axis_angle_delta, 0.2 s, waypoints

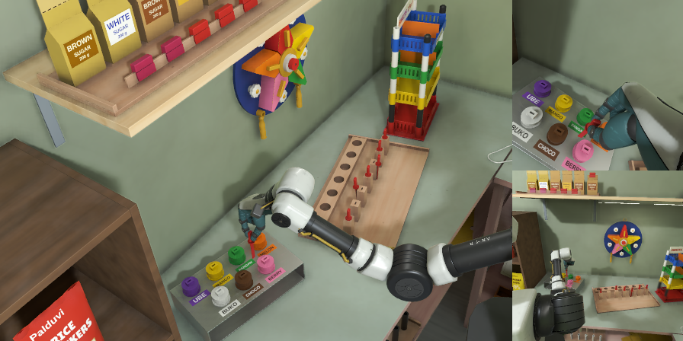R 687 -174 214, 13 17 -98, 92 -39 5, 0, tips 15 38 124, 16 55 125, 6 45 63, -10 43 56, -22 42 51. Base. Camera 228 701 1250, 33 -69 -65, -93 -35 -10

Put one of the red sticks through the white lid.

position: 2.6 4.9 -0.2; rotation: -0.13 -0.08 -0.99 3.9; thumb: 0.1 1.3 -0.4; index: 0.2 -1.1 -0.4; middle: 0.0 0.0 0.1; ring: 0.0 -0.1 0.0; little: 0.1 0.0 0.0
base: 0.0 0.0 0.0
